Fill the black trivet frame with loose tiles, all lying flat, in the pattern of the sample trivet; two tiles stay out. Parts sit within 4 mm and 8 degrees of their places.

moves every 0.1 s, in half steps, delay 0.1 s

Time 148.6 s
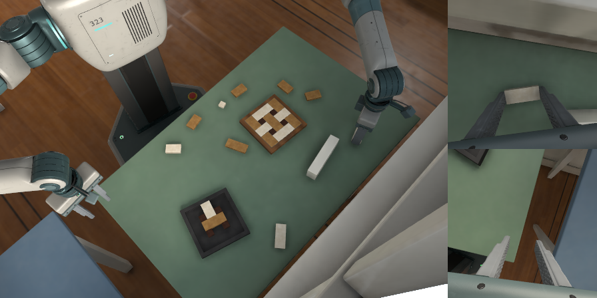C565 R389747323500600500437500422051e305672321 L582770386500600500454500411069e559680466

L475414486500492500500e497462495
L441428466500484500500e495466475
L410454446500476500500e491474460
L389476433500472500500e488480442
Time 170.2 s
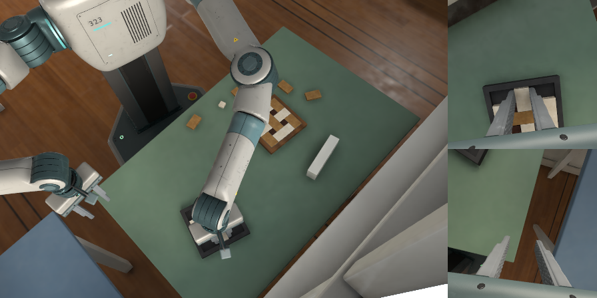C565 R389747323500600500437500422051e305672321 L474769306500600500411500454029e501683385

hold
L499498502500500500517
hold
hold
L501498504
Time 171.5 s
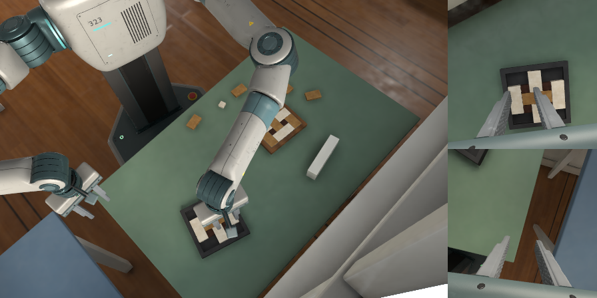C565 R389747323500600500437500422051e305672321 L479760318501600499412500452046e512676392

L557496644501492502500e608480599
L557498644502492501500e599478603
L557498644502492501500
L558498647504490501500
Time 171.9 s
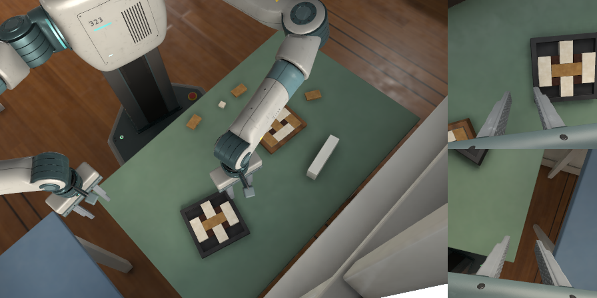C565 R389747323500600500437500422051e305672321 L489760340501600499414500448046e531671408

L559498645504490501500
L558500647504490501500
L559500645502492501500e570494628
L559500645502492501500e563494632
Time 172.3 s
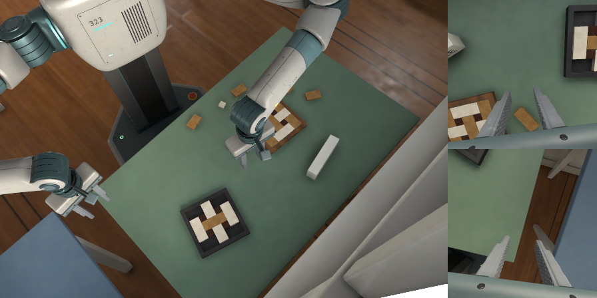C565 R389747323500600500437500422051e305672321 L498759363501600499417500444046e545669427

L559500645502492501500e555496636
L559500645502492501500e549502642
L559500645502490501500e543508649
L559498643502490501500e534508652
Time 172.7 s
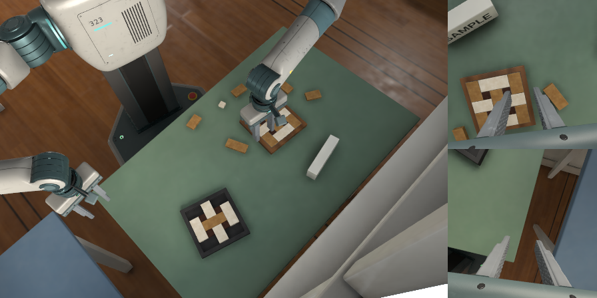C565 R389747323500600500437500422051e304672321 L508759385500600499420500440046e555668449

L557500643502490501500e526512662
L557500643502492501500e515514665
L556502642502492501500
L556504642502492501500
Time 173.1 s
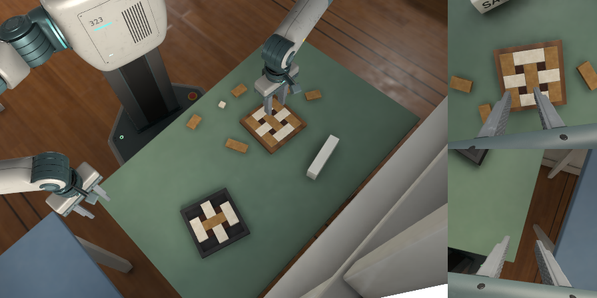C565 R389747323500600500437500422051e305672321 L517760408500600499423500436046e560670476

L551514630502492499500
L544526611502492499500
L531534578
L518534545
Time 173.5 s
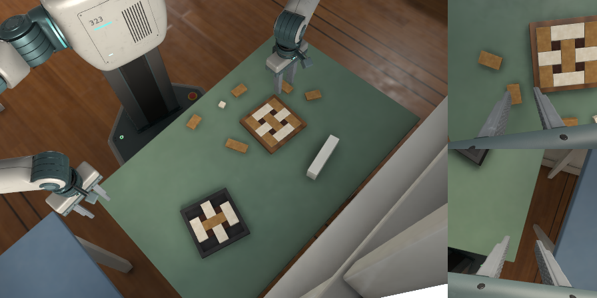C565 R389747323500600500437500422051e305672321 L526762428500600500426500433046e558675503

L507526519
L500514506500500500500
L499506502
hold
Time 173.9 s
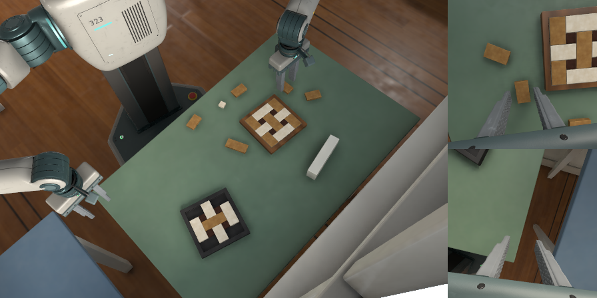C565 R389747323500600500437500422051e305672321 L527766432500600500426500432046e557678509

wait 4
L498498499
L496498499
hold
hold
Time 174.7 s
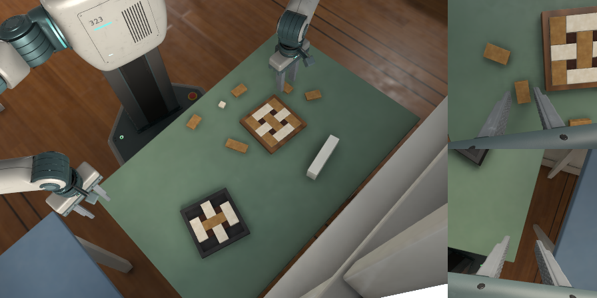C565 R389747323500600500437500422051e305672321 L527767432500600500426500432046e557678509

hold
hold
L499508502
L499516502
L499522502
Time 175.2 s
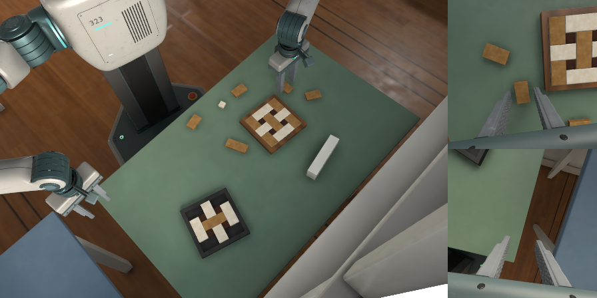C565 R389747323500600500437500422051e305672321 L527767432500600500426500432046e557678509

L498518501
L498512501
hold
hold
